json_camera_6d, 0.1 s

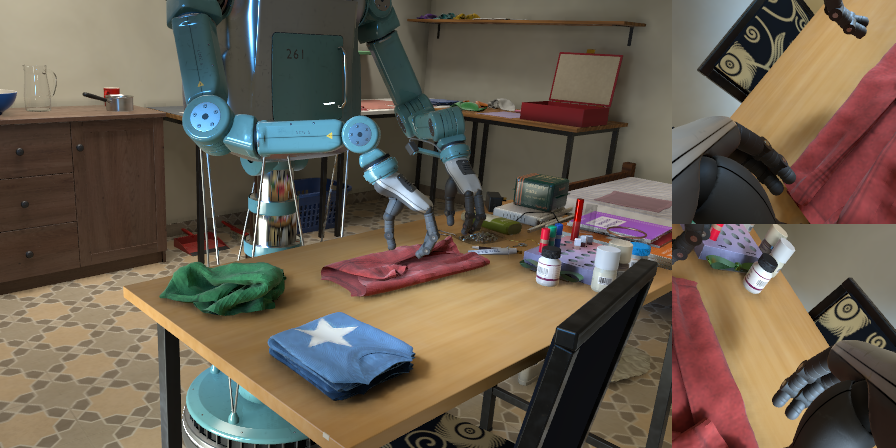R 132 41 1177, -9 95 30, 93 18 -33, 41, tips 15 19 124, 22 75 126, 4 74 125. L 263 0 1352, -7 95 32, -47 -31 83, 40, tips 15 -20 125, 21 -74 126, 4 -74 126. Base. Camera 440, 4 -96 -28
{"right": {"position": [0.132, 0.041, 1.177], "rotation": [0.366, -0.246, 0.897, 0.927, 0.185, -0.328], "gripper": 0.041, "thumb": [0.015, 0.019, 0.124], "index": [0.022, 0.075, 0.126], "middle": [0.004, 0.074, 0.125]}, "left": {"position": [0.263, 0.000, 1.352], "rotation": [-0.881, 0.092, -0.464, -0.468, -0.314, 0.826], "gripper": 0.040, "thumb": [0.015, -0.020, 0.125], "index": [0.021, -0.074, 0.126], "middle": [0.004, -0.074, 0.126]}, "base": [0.000, 0.000, 0.000]}

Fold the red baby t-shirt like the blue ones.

{"right": {"position": [0.140, 0.027, 1.181], "rotation": [0.232, -0.263, 0.936, 0.970, 0.132, -0.203], "gripper": 0.044, "thumb": [0.015, 0.017, 0.124], "index": [0.021, 0.075, 0.126], "middle": [0.004, 0.076, 0.125]}, "left": {"position": [0.262, -0.016, 1.359], "rotation": [-0.937, 0.056, -0.346, -0.346, -0.308, 0.886], "gripper": 0.043, "thumb": [0.015, -0.018, 0.125], "index": [0.021, -0.076, 0.126], "middle": [0.004, -0.076, 0.126]}, "base": [0.000, 0.000, 0.000]}
